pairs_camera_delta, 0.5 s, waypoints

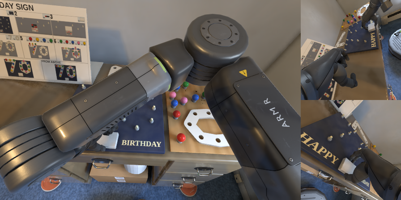R -137 115 378, 12 66 74, 3 -75 66, 42, tips 16 17 124, 24 74 126, 7 74 125, -10 43 55, -22 42 51. L -446 -20 313, -8 66 75, -87 32 -37, 31, tips 16 -15 107, 16 -79 107, 6 -44 74, -10 -40 66, -22 -39 59. Base. Head -15 33. Camera 411, 8 -66 -75

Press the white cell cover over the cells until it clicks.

R: position x=+5 y=-38 z=-39 rotation rx=+0.0 ry=+0.1 rz=+0.1 grip=+17 thumb thumb_x=-1 thumb_y=-9 thumb_z=+0 index index_x=+0 index_y=+10 index_z=+0 middle middle_x=-1 middle_y=+10 middle_z=+0 ring ring_x=+0 ring_y=-1 ring_z=+4 little little_x=+0 little_y=-2 little_z=+3 | L: position x=+0 y=+0 z=+1 grip=+1 thumb thumb_x=+0 thumb_y=+0 thumb_z=+0 index index_x=+0 index_y=+0 index_z=+0 middle middle_x=+0 middle_y=+0 middle_z=+0 ring ring_x=+0 ring_y=+0 ring_z=+0 little little_x=+0 little_y=+0 little_z=+0 | base forward=+0 left=+0 turn_left=+0.0 | head pan=+0.1 tilt=-0.1
